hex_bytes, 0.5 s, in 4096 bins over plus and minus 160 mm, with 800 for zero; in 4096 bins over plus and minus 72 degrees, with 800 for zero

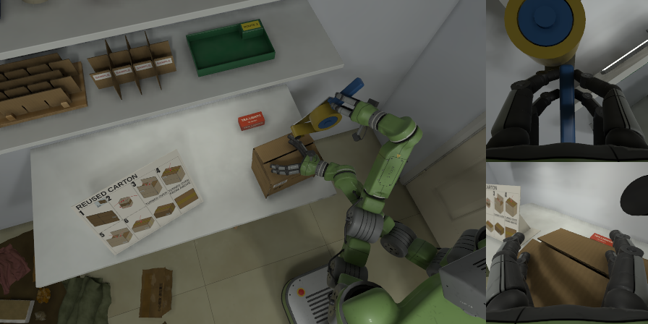R 169 1110 546, -84 24 49, 50 0 86, 126, tips 18 -74 146, 18 74 147, -18 74 146, -18 -74 147. L 340 887 640, -53 42 74, -78 -58 -23, 15, tips 18 15 146, 18 -17 145, -18 -16 146, -18 16 147. Base. Camera 1335, 1 91 42, 100 -1 0

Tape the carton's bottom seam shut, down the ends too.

7777F680C7F981E8000008008008008008008008008008008008008007C61A58087E083A77CFF2800800800800800800800800800800800800800800800
